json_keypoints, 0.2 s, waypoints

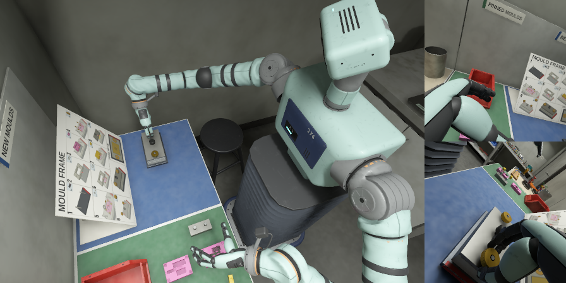R 522 -378 864, 0 0 -100, 7 100 0, 29, tips 13 19 105, 20 60 105, 6 60 105. L 439 164 1028, 21 -87 -44, -94 -30 15, 81, tips 13 10 103, 18 -89 104, 3 -89 105. Base. Camera 512 307 1682, -23 -54 -81, -94 34 4
{"right": {"points": [522.2, -378.1, 984.5, 520.4, -402.2, 864.4, 524.0, -353.7, 864.5], "thumb": [13.0, 18.5, 104.6], "index": [20.2, 59.6, 105.4], "middle": [5.8, 59.9, 105.1]}, "left": {"points": [414.1, 268.8, 1081.8, 391.5, 149.1, 1036.2, 486.2, 179.3, 1020.8], "thumb": [12.7, 10.3, 103.3], "index": [17.8, -89.0, 104.3], "middle": [3.4, -89.5, 105.3]}, "base": [0.0, 0.0, 0.000]}

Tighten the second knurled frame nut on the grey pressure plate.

{"right": {"points": [522.5, -376.9, 985.9, 526.3, -397.3, 865.9, 519.1, -356.7, 865.9], "thumb": [12.1, 19.1, 104.6], "index": [20.2, 54.7, 105.4], "middle": [5.8, 53.7, 105.1]}, "left": {"points": [413.7, 269.7, 1081.7, 391.1, 150.0, 1036.1, 485.9, 180.2, 1020.9]}, "base": [0.1, -0.2, 0.000]}
